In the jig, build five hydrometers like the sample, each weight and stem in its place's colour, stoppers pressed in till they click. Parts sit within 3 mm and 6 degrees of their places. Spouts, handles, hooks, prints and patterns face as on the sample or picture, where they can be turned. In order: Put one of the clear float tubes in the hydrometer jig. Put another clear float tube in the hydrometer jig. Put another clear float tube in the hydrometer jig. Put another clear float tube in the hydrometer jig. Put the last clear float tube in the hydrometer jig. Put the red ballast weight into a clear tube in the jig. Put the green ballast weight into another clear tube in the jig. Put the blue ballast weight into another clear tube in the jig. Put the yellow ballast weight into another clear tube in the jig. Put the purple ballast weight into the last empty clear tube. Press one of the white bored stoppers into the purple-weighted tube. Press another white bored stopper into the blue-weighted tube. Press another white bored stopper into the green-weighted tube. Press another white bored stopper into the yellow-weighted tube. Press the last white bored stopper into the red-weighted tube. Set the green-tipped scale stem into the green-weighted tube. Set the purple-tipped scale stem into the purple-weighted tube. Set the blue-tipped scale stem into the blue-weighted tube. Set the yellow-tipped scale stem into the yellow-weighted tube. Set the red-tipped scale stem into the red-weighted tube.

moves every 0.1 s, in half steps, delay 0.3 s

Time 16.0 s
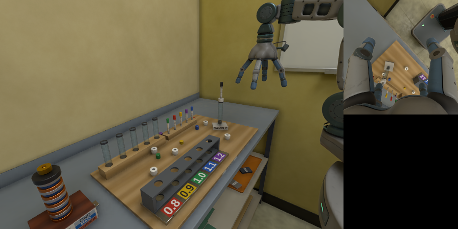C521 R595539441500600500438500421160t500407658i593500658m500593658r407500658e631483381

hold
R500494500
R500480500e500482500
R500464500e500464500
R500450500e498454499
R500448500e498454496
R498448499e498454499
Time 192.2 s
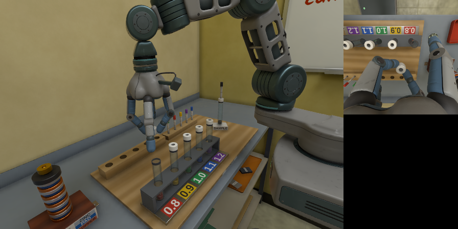C521 R485551355500600500400500492019t500481657i598500656m500519657r402500656e552471378

R504498476
R502498494
hold
hold
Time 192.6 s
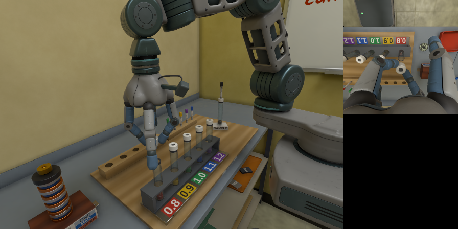C521 R487550344500600500400500492019t500481657i598500656m500519657r402500656e551471373

hold
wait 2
R502518501
R502538501
R501546503
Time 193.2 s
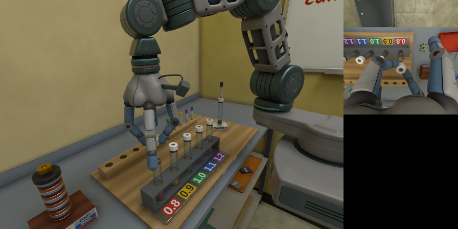C521 R487550344500600500400500492019t500481657i598500656m500519657r402500656e551471373

R499540502
R500530500
R500524500
R500520500
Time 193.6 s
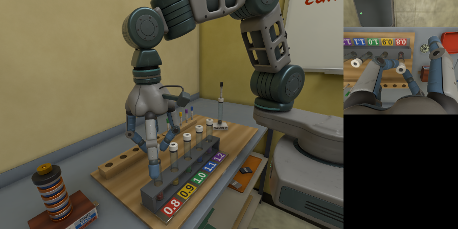C521 R487558344500600500400500492019t500481657i598500656m500519657r402500656e550473373

R502516501
R500508500
hold
hold
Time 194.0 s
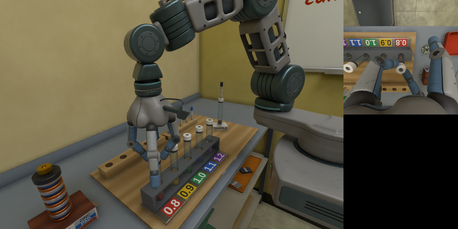C521 R487563344500600500400500492019t500481657i598500656m500519657r402500656e549474372

Rt500508497m500486494
R500500500t500503499m500495498
Rt500499500m500501500
Rt500497500m500503500
Rt500495500m500505500
Rt500493500i513500493m500506500r487500493
Rt500495500i518500489r482500489
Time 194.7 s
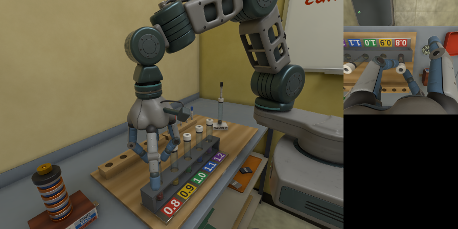C521 R487563344500600500400500492023t500479657i598500656m500521658r402500656e549474372

Rt500498500i518500488r482500488
R500496500i514500489m500501500r486500489
R500482500i510500492r490500492
R500466500i507500494r493500494
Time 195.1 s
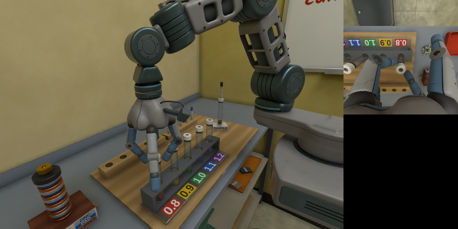C521 R487563344500600500400500492034t500473657i610500649m500526658r390500649e549474372

R500460500
R502464501i502500498r498500498
R500478500
hold
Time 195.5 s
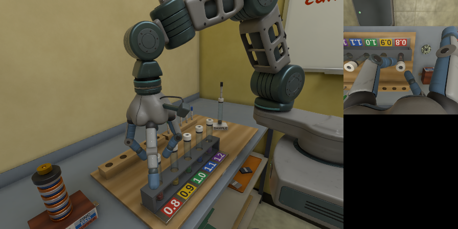C521 R487557344500600500400500492034t500473657i623500639m500527658r377500639e550472373

hold
Rt500505500m500494500
hold
Rt500505500m500494500
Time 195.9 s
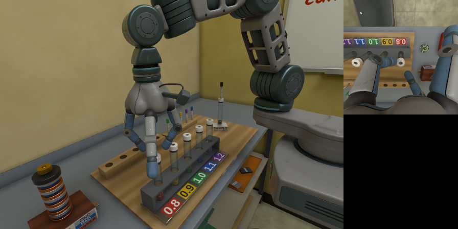C521 R487554344500600500400500492034t500473657i624500638m500527658r376500638e551472373

Rt500505500m500494500
Rt500505500m500494500
Rt500505500m500494500
Rt500505500m500494500
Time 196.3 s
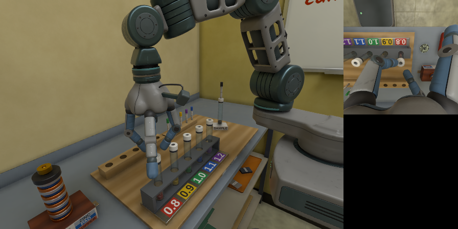C521 R487554344500600500400500492023t500479657i624500638m500521658r376500638e551472373

Rt500505500m500494500
Rt500505500m500494500
Rt500505500m500494500
Rt500505500m500494500
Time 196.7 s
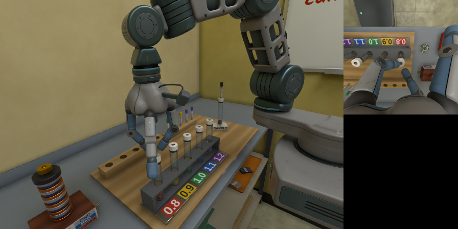C521 R487555344500600500400500492010t500485658i624500638m500514658r376500638e551472373

Rt500505500
Rt500503498i500500501m500495497r500500501
Rt500504498i496500504m500493497r504500504
Rt500504498i495500505m500494497r505500505
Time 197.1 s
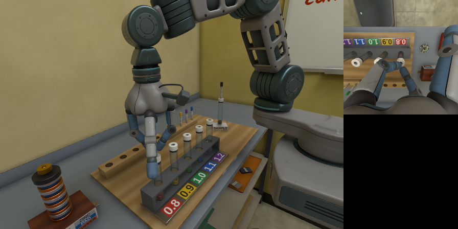C521 R487555344500600500400500492000t500491658i624500638m500508658r376500638e551472373

Rm500494497
hold
hold
Rm500495497
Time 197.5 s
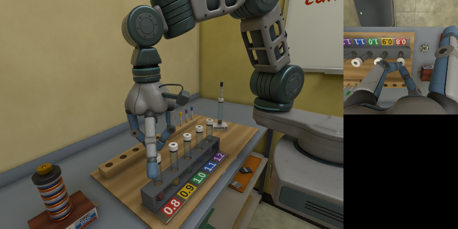C521 R487555344500600500400500492000t500492658i620500642m500507658r380500642e551472373

Rt500503498
R502502501
R502508501i499500501r501500501
R500514500
R500516500m500495497
R500514500i499500501
R500514500
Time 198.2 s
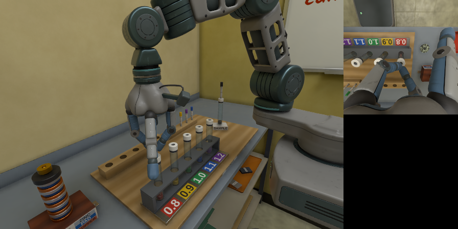C521 R487556344500600500400500492000t500492657i618500643m500507658r382500643e550472373

R500512500
R502510501m500495497
Rt500505497i498500501m500492495r502500502
Ri497500502r504500503
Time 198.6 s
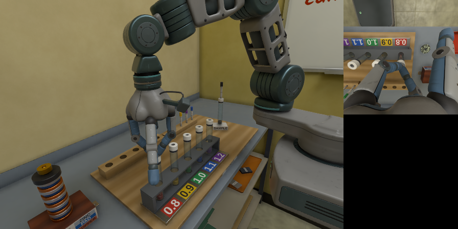C521 R487558344500600500400500492000t500492657i617500644m500507658r382500644e550473373

Ri496500503m500491496r504500503
R500510500t500505498i493500505
R500512500t500506498i493500505r504500503
R502516501i495500503r504500503
R502522501i497500502m500491496
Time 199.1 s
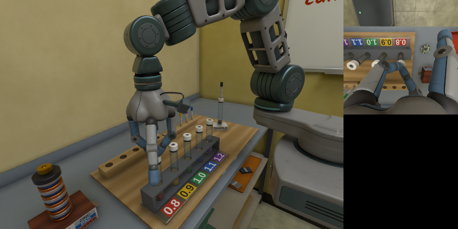C521 R487558344499600500400499492000t500492657i614500647m500506657r386500647e550473373

R502524501i498500501r501500500
R501528503i497500502r499500499
R501530503i498500501
R502530501i498500501
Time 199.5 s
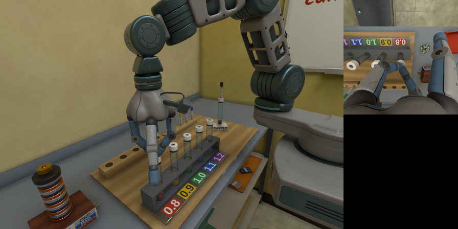C521 R487558344499600500400499492000t500493657i607500651m500507658r390500649e550472373

R502530501
Ri498500501
Ri498500501
Rt500504499i498500501m500493497
Rt500488505i497500502m500509504r503500502
